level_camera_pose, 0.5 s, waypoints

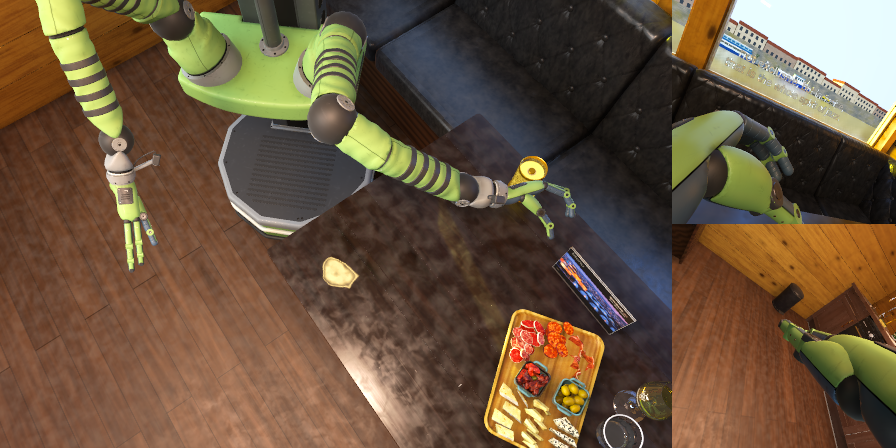R -595 1296 555, -25 96 -9, 18 -5 -98, 31, tips 63 122 85, 27 162 112, 4 174 119. L 465 1251 516, 68 44 -59, -71 21 -67, 55, tips 15 -7 146, 23 -77 144, 6 -77 143. Camera 1417, -5 92 39, 100 6 0
R351824389475596491518495402031t500500500i500500500m500500500 L616813379568544441429521433055t500500500i500500500m500500500

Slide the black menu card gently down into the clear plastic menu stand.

Ri500499500m500499500 L606798386568544442429521433062t500505499i500497500m500497500
